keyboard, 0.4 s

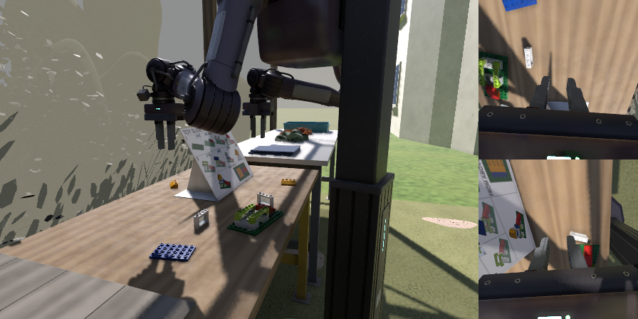R 70 125 1119, 0 100 0, 90 0 -44, 26. L -215 125 858, 0 100 0, -90 0 44, 26. Base. Camera 1106, 0 19 98, 100 1 0

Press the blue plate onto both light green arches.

B 20 -12 12.4
